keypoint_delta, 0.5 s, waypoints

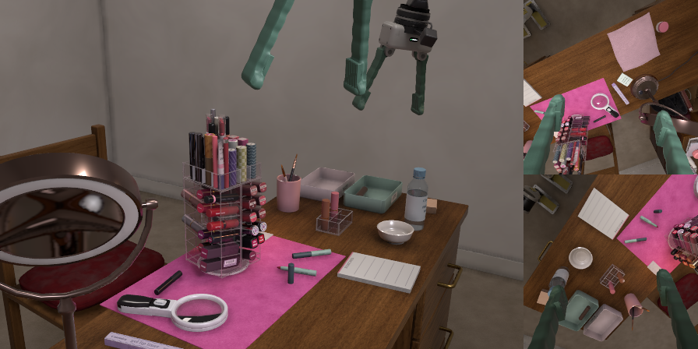R 262 247 1145, -16 99 5, -94 -14 -32, 124. L 53 113 655, -19 98 9, -88 -13 -46, 124. Camera 580, 0 33 94, 100 -1 0

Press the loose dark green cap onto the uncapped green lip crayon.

R484555470485512457475481551 L511548469478484572501498503
